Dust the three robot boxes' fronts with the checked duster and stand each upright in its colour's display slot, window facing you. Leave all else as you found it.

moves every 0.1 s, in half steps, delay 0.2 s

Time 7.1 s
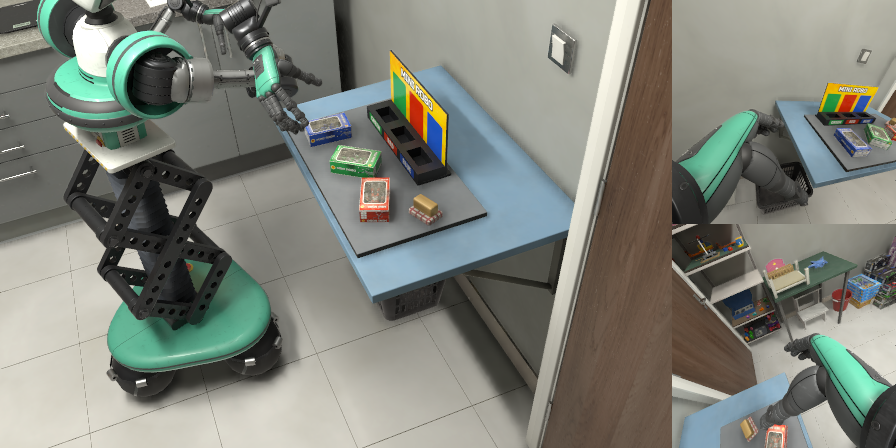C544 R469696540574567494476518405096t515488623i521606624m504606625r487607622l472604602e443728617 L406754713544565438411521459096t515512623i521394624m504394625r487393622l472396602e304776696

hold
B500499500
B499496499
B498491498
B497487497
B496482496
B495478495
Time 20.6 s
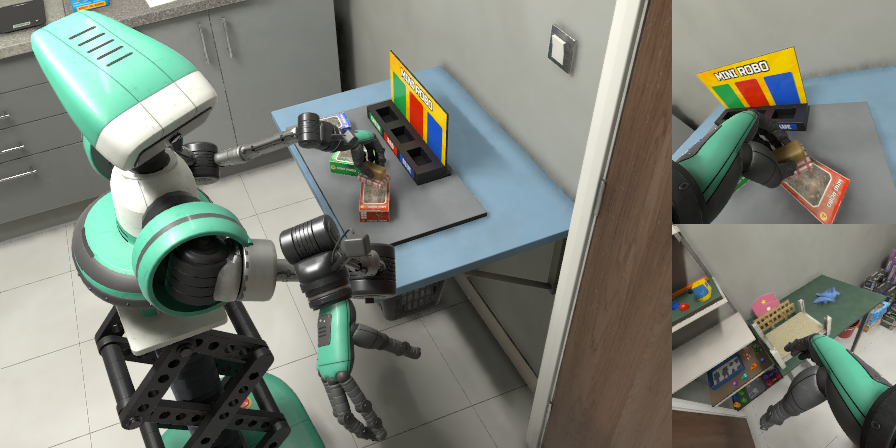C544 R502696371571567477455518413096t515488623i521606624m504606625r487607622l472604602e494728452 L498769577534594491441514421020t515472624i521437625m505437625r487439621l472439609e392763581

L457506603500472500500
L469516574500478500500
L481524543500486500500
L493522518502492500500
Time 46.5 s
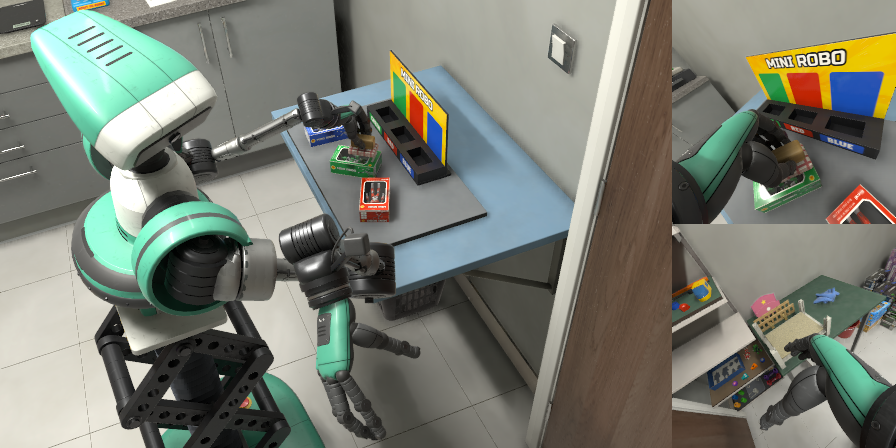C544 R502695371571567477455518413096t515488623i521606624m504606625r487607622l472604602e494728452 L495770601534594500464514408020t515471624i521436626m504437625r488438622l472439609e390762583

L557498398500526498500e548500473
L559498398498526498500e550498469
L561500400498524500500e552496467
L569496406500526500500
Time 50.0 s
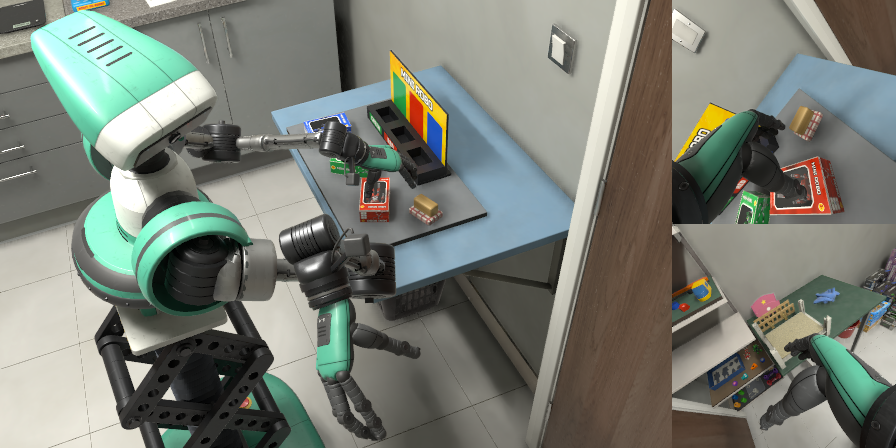C544 R502696371571567477455518413096t515488623i521606624m504606625r487607622l472604602e494728452 L506774560507597523401510487091t515506625i521400626m504400626r487399622l473402606e408752586

L472514504517520513500
L488514501508508507500
L498510500
hold
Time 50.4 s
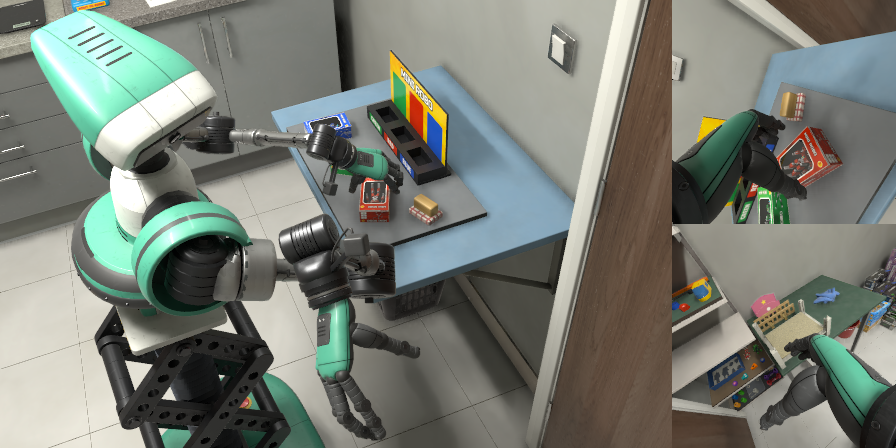C544 R501695371571567477455518413096t515488623i521606624m504606625r487607622l472604602e494728452 L498775562502593538400499506091t515506625i521400626m504400626r487400622l473402606e404749591

hold
hold
L500510500t500498500m500502500r500502500l499502501
L500522502500500498500t500496500i500503500m500504500r500504500
L502534504t500496500m500504500r500504500
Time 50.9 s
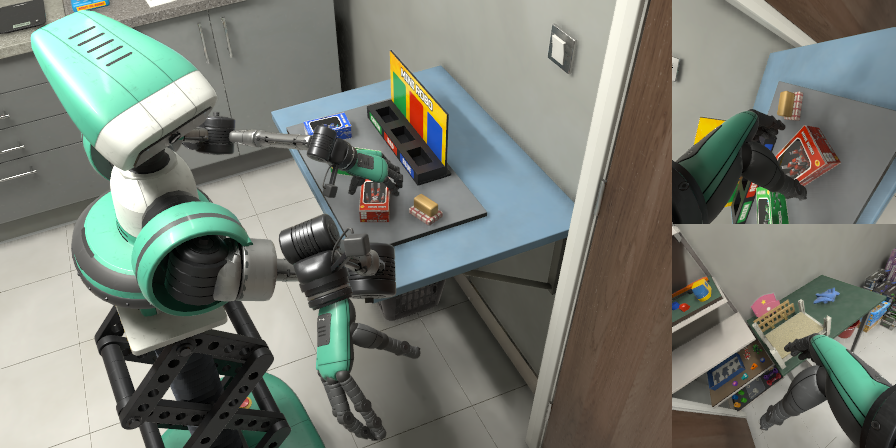C544 R502695371571567477455518413096t515488623i521606624m504606625r487607622l472604602e494728452 L498776562501592538400499506091t515506625i521400626m504400626r487400622l473402606e404749591

L501540508t500496500i500502499m500504500r500504500
L500540506i500502499
L500534506i500503500
L500524504t500497500i500501500m500501500
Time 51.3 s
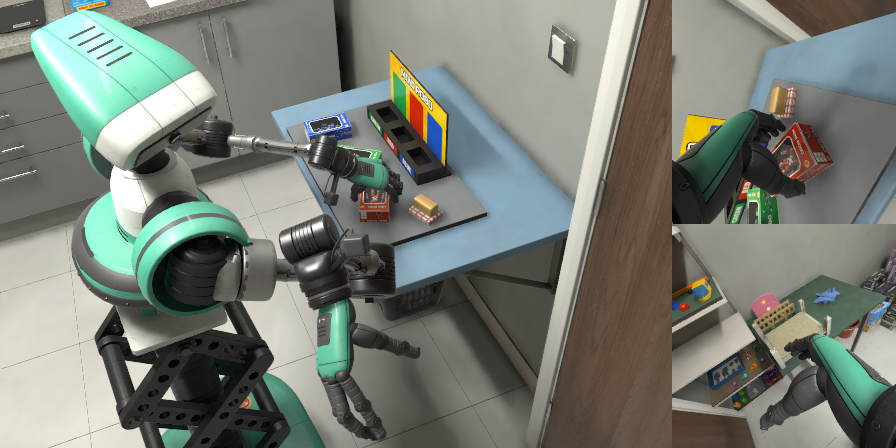C544 R502695371571567477455518413096t515488623i521606624m504606625r487607622l472604602e494728452 L498784563502592538400499506082t515501625i521403626m504405626r487405622l472405607e402751590

L500516502t500500499i500501500
Lt500498500i500502500
Lt500502500i500501500
hold
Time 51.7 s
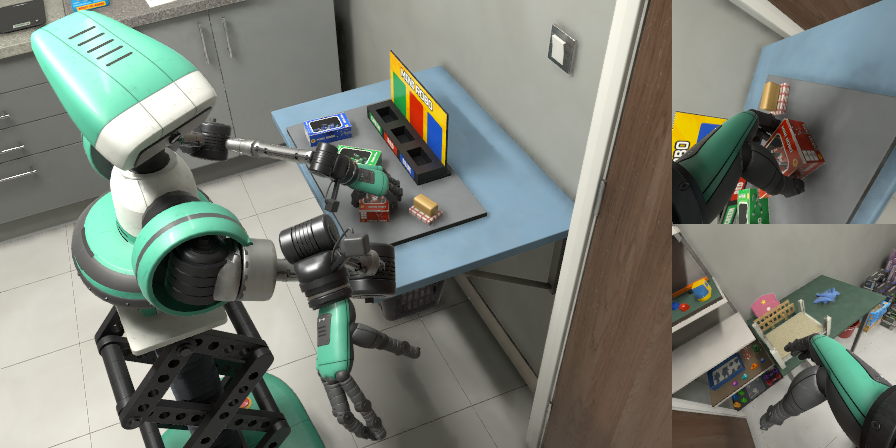C544 R502695371571567477455518413096t515488623i521606624m504606625r487607622l472604602e494728452 L498789564502592538400500506078t515499624i521406626m504406626r487405622l472405607e400752590

hold
Lt500498500i500502500m500502500r500502500l500503501
Lt500496500i500504500m500505500r500504500l500505502
Li500504500r500504500l500506502
Lt500496500i500504500m500505500r500504500l500504500
Lt500496500i500504500m500505500r500504500l500503500
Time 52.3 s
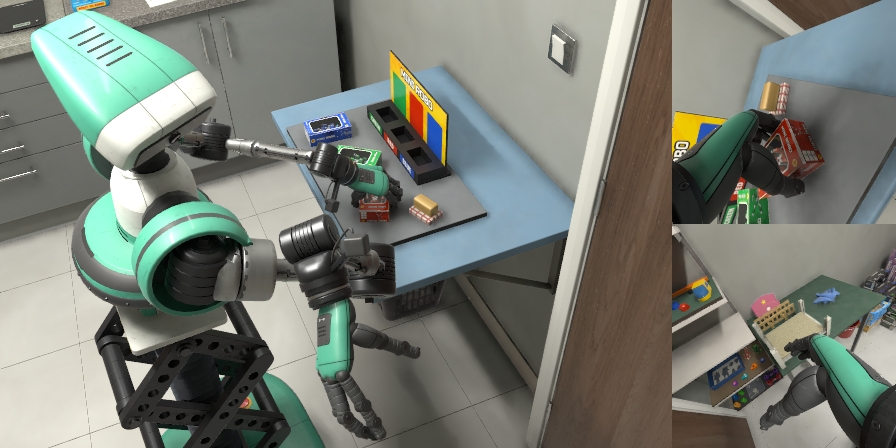C544 R502695371571567477455518413096t515488623i521606624m504606625r487607622l472604602e494728452 L498788564502592538400500506075t515499625i521408626m504408626r487407622l473410609e400752590

Lt500496500i500504500m500505500r500505500l500503500
Lt500501500i500504500m500500499r500505500l500505500
Lt500498500i500501500m500500499r500505500l500502500
Lt500493500i500501500m500501500r500500499
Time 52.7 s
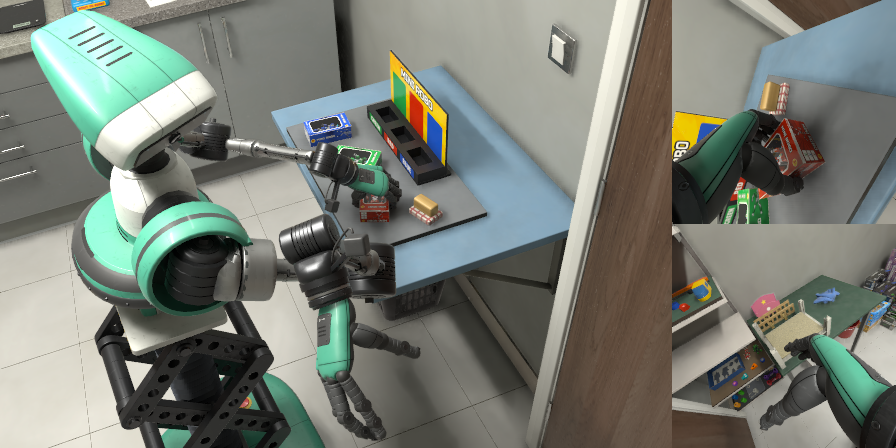C544 R502695371571567477455518413096t515488623i521606624m504606625r487607622l472604602e494728452 L498788564502592538400500506068t515496625i521413626m504413626r487412622l473414609e400752590

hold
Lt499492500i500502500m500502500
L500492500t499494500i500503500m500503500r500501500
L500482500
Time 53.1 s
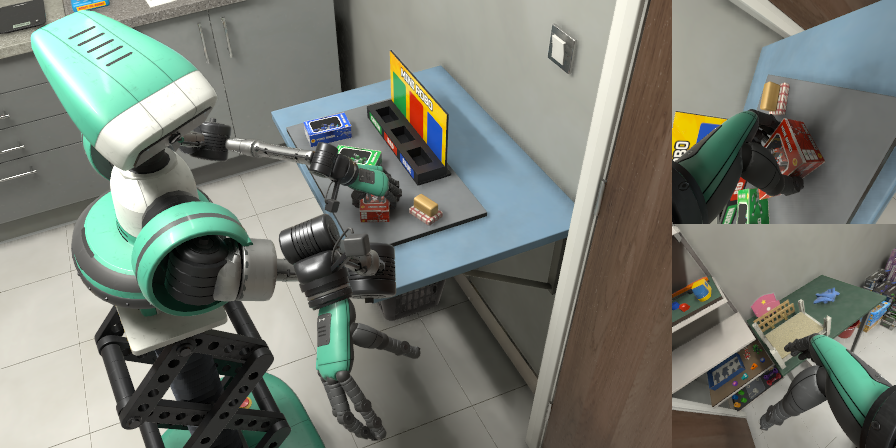C544 R502695371571567477455518413096t515488623i521606624m504606625r487607622l472604602e494728452 L498788564502592538400500506067t516495624i521413625m504413625r487413621l472417609e400752590

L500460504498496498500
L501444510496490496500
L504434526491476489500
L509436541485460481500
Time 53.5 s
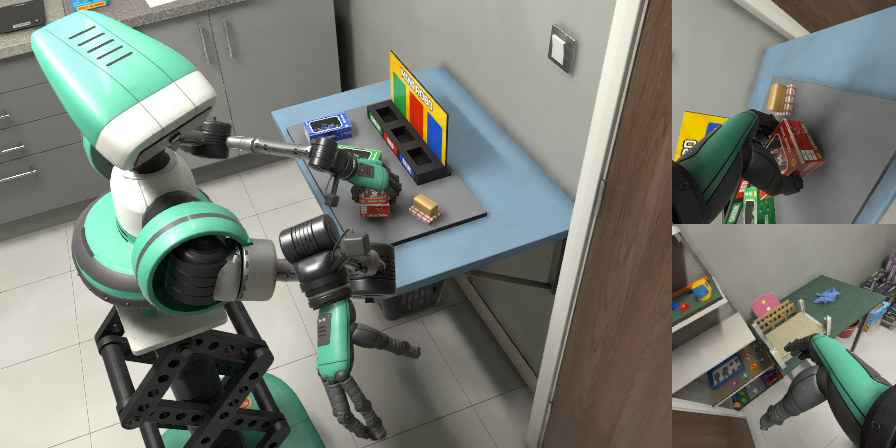C544 R502696371571567477455518413096t515488623i521606624m504606625r487607622l472604602e494728452 L499783564502593538400501504067t515495624i521413625m504413626r487413621l472417609e401751590

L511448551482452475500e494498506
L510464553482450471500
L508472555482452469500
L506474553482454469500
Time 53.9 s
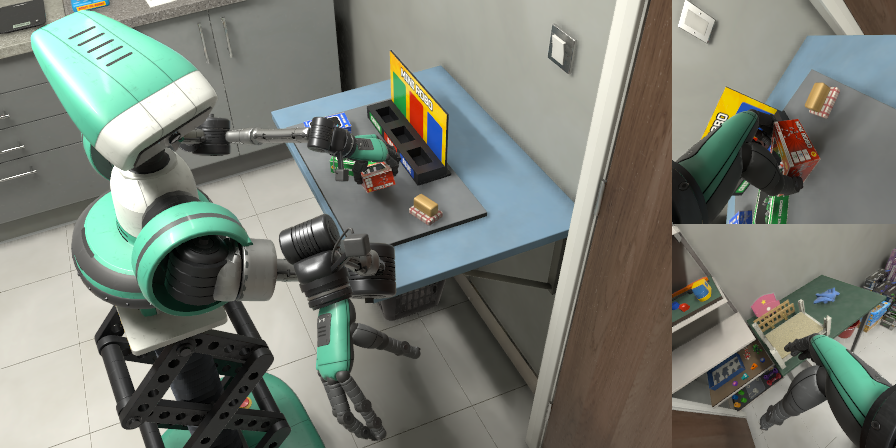C544 R502696371571567477455518413096t515488623i521606624m504606625r487607622l472604602e494728452 L500772572507596529404514476067t515495624i521413625m504413626r487414621l472417609e401750591

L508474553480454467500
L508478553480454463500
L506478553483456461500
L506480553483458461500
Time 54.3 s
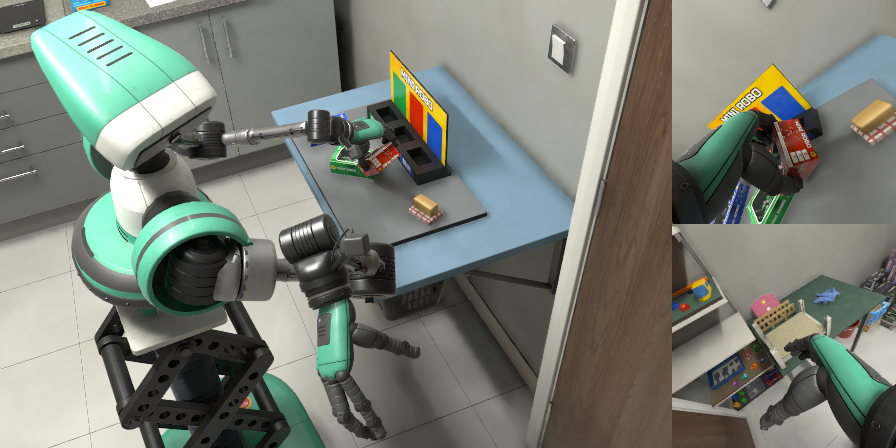C544 R502695371571567477455518413096t515488623i521606624m504606625r487607622l472604602e494728452 L503766583522596520424529442067t515495624i521413625m504413626r487414621l472417609e398753590

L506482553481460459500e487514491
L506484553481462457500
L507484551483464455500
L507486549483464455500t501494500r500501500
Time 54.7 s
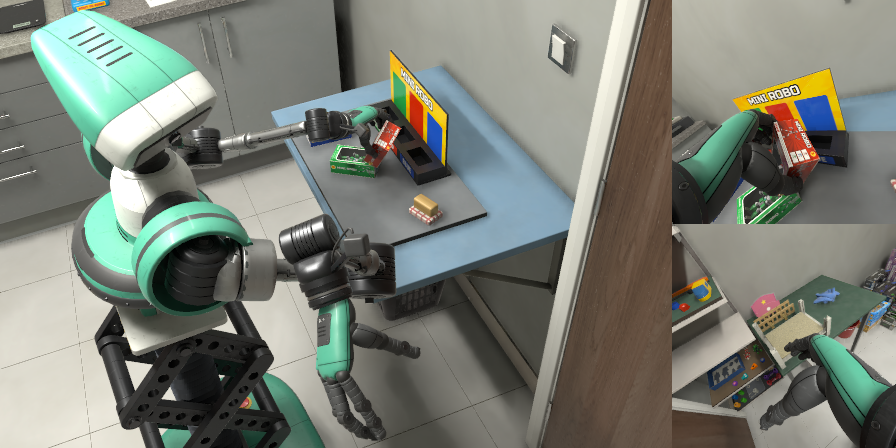C544 R502695371571567477455518413096t515488623i521606624m504606625r487607622l472604602e494728452 L505762595543588518455538419067t515495624i521413625m504413626r487414621l472417609e395757588

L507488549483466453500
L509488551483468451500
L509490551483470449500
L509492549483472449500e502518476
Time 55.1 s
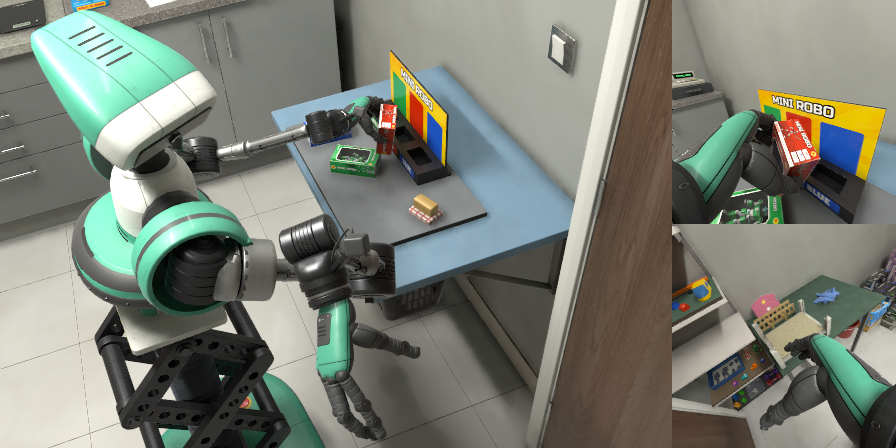C544 R502696371571567477455518413096t515488623i521606624m504606625r487607622l472604602e494728452 L507759605566572522490537408067t515495624i521413625m504413626r487415621l472416609e393761584

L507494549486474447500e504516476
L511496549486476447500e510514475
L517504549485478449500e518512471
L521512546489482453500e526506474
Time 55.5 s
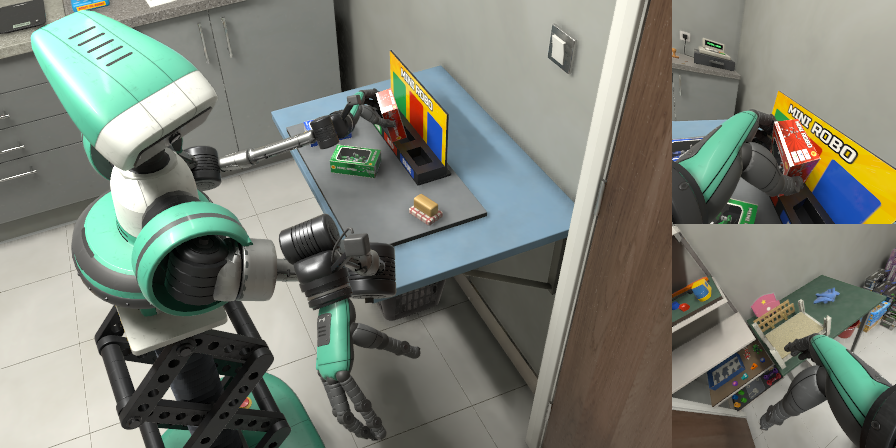C544 R502695371571567477455518413096t515488623i521606624m504606625r487607622l472604602e494728452 L509756616583546530520525405067t515495624i521413625m504413626r487415621l472416609e393765579

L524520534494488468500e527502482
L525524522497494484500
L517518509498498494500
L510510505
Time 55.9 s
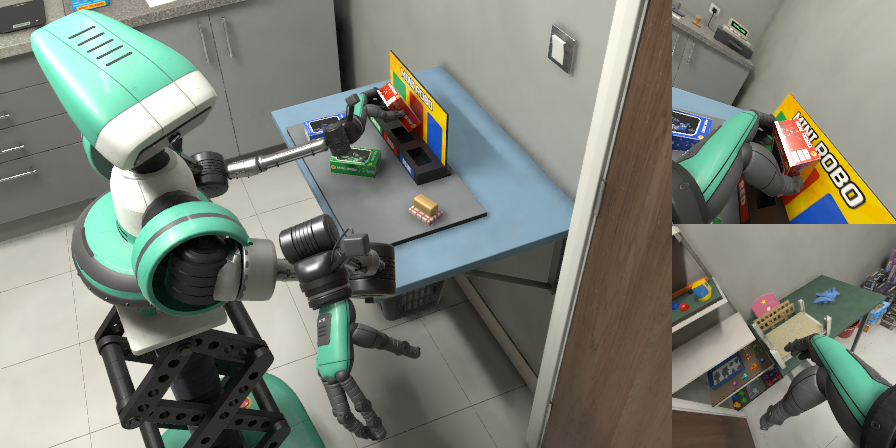C544 R502696371571567477455518413096t515488623i521606624m504606625r487607622l472604602e494728452 L514759625590524537536511407067t515495624i521413625m504414626r487415621l472416609e397766574

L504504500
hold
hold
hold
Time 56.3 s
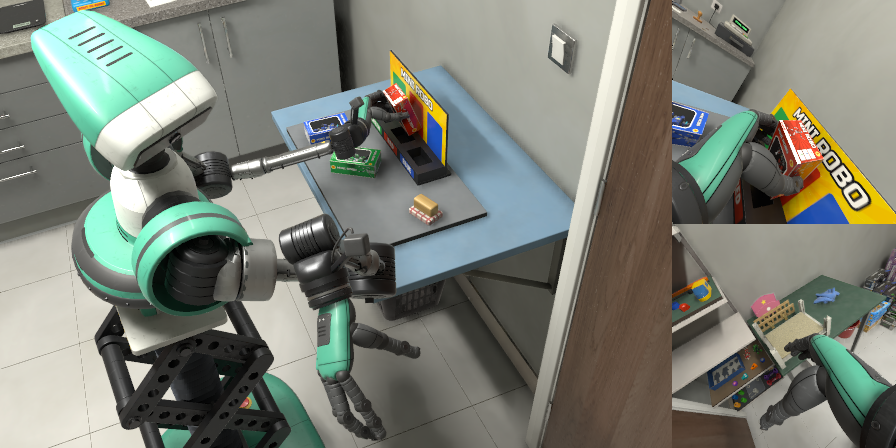C544 R502695371571567477455518413096t515488623i521606624m504606625r487607622l472604602e494728452 L516761626590523537536510407067t515495624i521413625m504414626r487414621l472417609e400766573

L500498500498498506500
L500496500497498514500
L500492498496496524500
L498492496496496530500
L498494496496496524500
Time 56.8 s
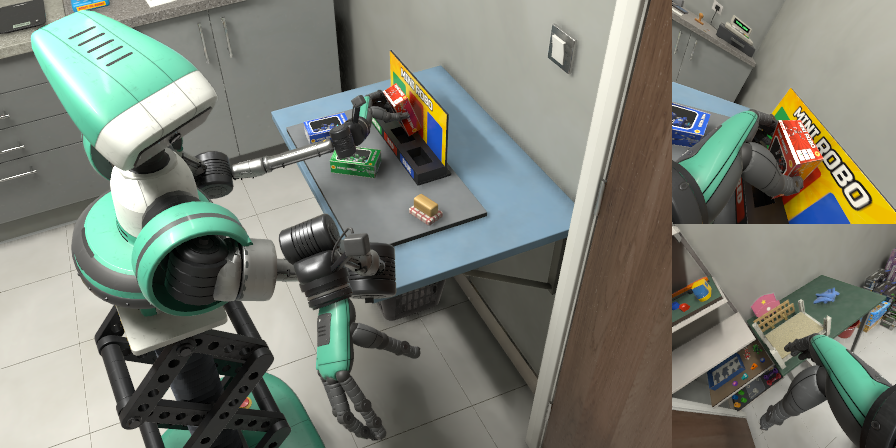C544 R502695371571567477455518413096t515488623i521606624m504606625r487607622l472604602e494728452 L516761626588527538536511407067t515495624i521413625m504414626r487414621l472417609e401766573

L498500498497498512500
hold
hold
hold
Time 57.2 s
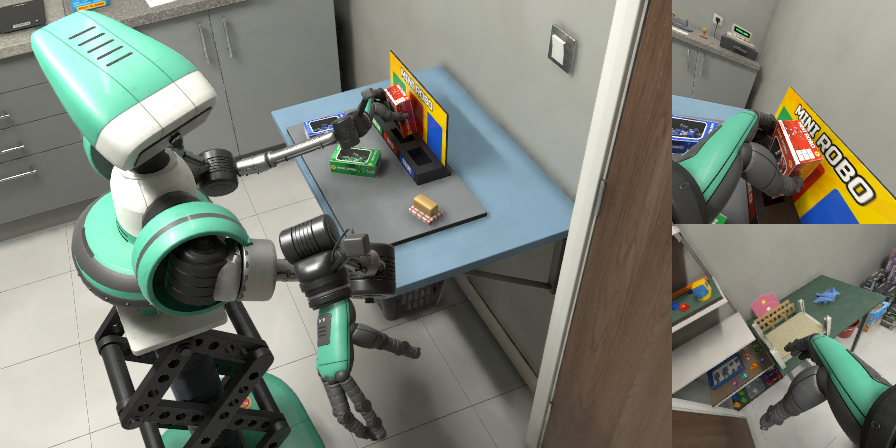C544 R502696371571567477455518413096t515488623i521606624m504606625r487607622l472604602e494728452 L516761625582542539537514408067t515495624i521413625m504414626r487414621l472417609e404764573

L500500500500500504500
L500502500499502508500
L500504500497502508500
L498504502
L498506502
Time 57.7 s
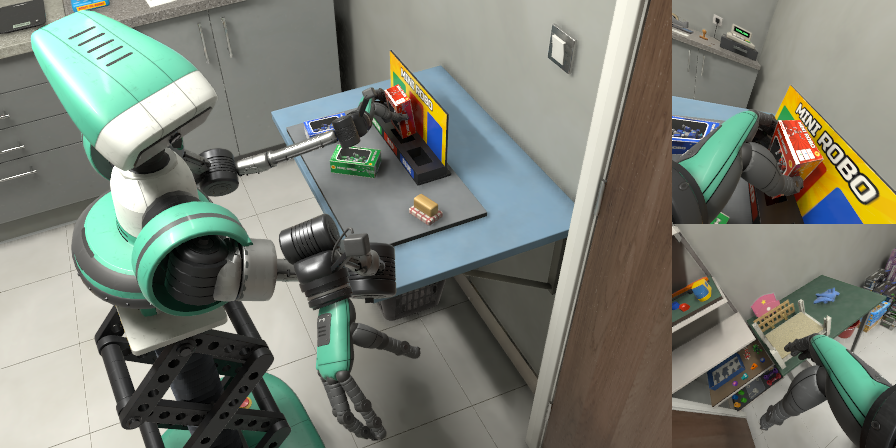C544 R502695371571567477455518413096t515488623i521606624m504606625r487607622l472604602e494728452 L516761625581545538536514408067t515495624i521413625m504414626r487414621l472417609e404764573

L498510500
L500510500
L500510498
L498508496
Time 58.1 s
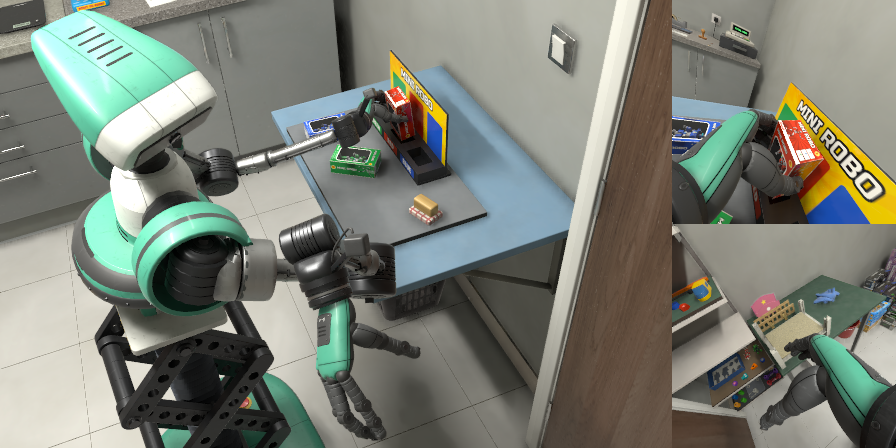C544 R502695371571567477455518413096t515488623i521606624m504606625r487607622l472604602e494728452 L515763625580546538535514408067t515495624i521413625m504414626r487414621l472416609e404764573

L496506494
L496504494
L497502492
L496502494
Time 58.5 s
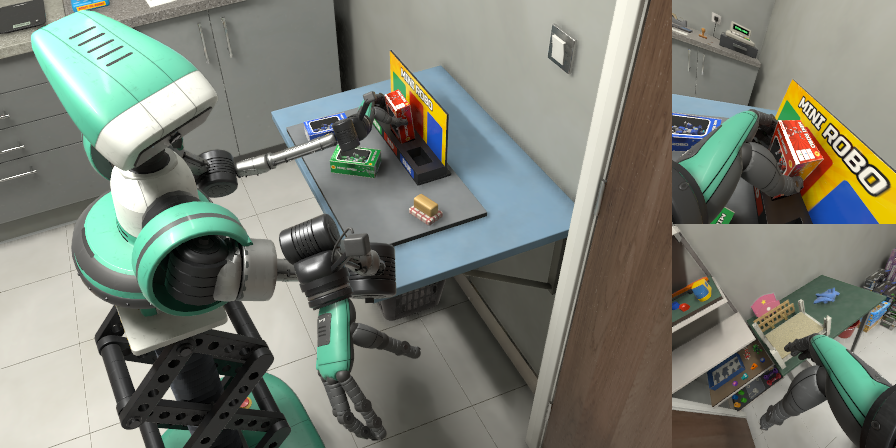C544 R502695371571567477455518413096t515488623i521606624m504606625r487607622l472604602e494728452 L515765625580546538535514408067t515495624i521413625m504414626r487414621l472417609e403765573

L500504498498500502500
L502508502496500504500
L504506506494500506500
L506506506492500505500
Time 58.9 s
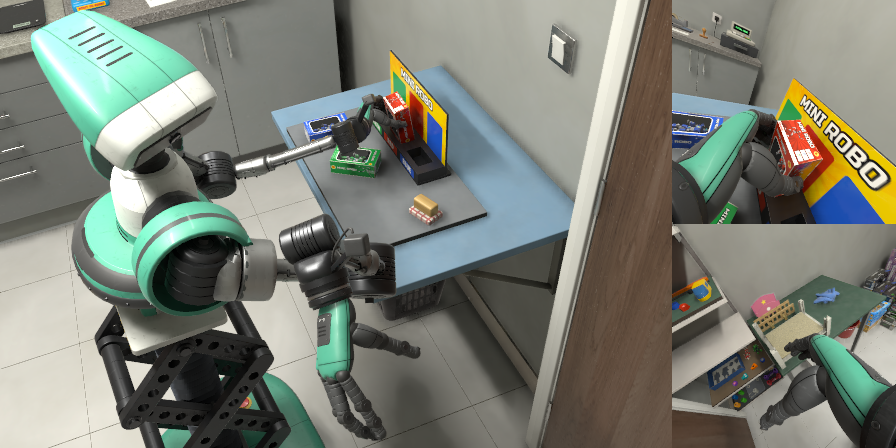C544 R502695371571567477455518413096t515488623i521606624m504606625r487607622l472604602e494728452 L514766624580547538535514407067t515495624i521413625m504414626r487414621l472416609e403765572

L506506506492500505500
L505506508491500507500
L505504508491500507500
L505504508494500506500e509488509
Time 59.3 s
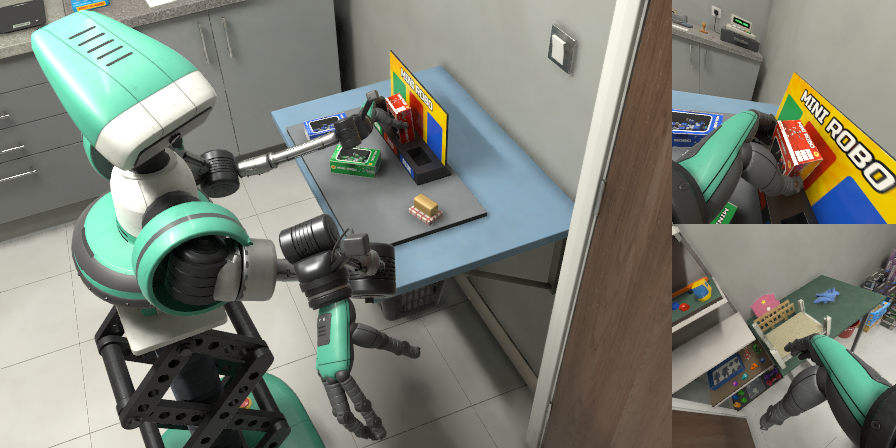C544 R502695371571567477455518413096t515488623i521606624m504606625r487607622l472604602e494728452 L516768625578552535535510407067t515495624i521413625m504414626r487414621l472416609e405764572

L504508506494500506500
L504506506494500506500
L504508504494500506500
L504508504496500504500
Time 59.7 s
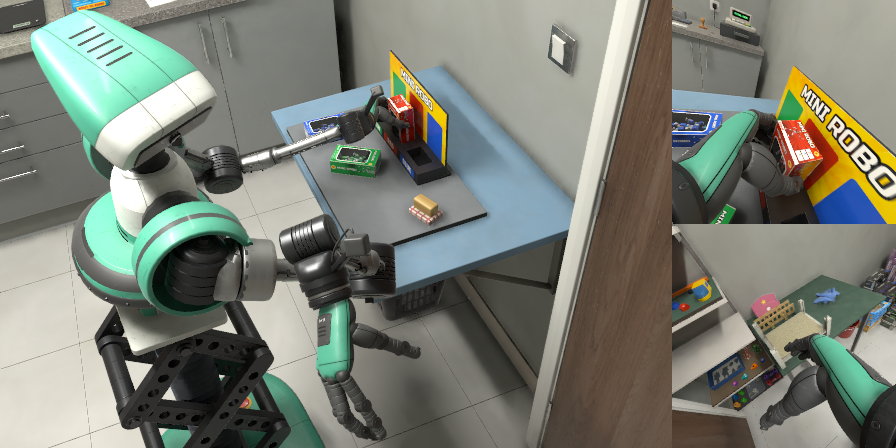C544 R502695371571567477455518413096t515488623i521606624m504606625r487607622l472604602e494728452 L517769626576557532535507406067t515495624i521413625m504414626r487414621l472416609e407762573

L502510504498500502500
L500510502
L500510500
L500508500
